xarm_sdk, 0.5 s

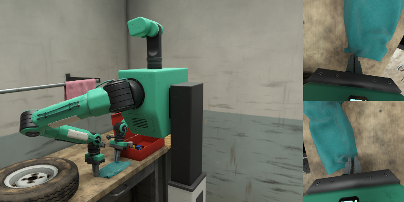R 434 -122 16, -1 30 -96, 100 0 -1, 7. L 402 88 14, -6 3 -100, -100 -2 6, 2. Base. Camera -547 971 656, 53 -83 -17, -84 -54 -2
right.set_servo_cartesian([433.9, -121.5, 16.2, -179.6, -17.2, 90.0])
right.set_gripper_position(54)
left.set_servo_cartesian([402.5, 87.7, 14.3, 176.4, 1.6, -89.2])
left.set_gripper_position(14)
base.move(0.0, 0.0, 0.0)

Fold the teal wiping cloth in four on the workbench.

right.set_servo_cartesian([433.7, -122.3, 13.4, -179.4, -16.8, 89.9])
right.set_gripper_position(30)
left.set_servo_cartesian([399.6, 88.3, 12.4, 176.3, 1.6, -89.2])
left.set_gripper_position(0)
